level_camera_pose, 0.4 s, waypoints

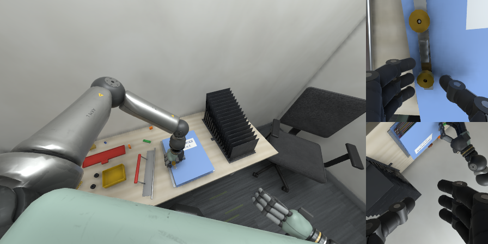R 308 557 90, -56 26 79, -71 -64 -29, 32, tips 0 -26 145, 23 23 147, 0 24 147, -23 24 146. L -55 714 287, -13 99 -1, 97 13 19, 34, tips 0 26 145, 23 -24 146, 0 -25 146, -23 -24 147. Base. Head 10 50. Camera 797, 0 77 64, 100 0 0
R577639273444526579429436471032t500500500i500500500m500500500r500500500 L486678322487599499597513519034t500500500i500500500m500500500r500500500 B500500500 E500500

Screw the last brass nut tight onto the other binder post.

Ri500499499 L486678322492599491556512582034t500500499
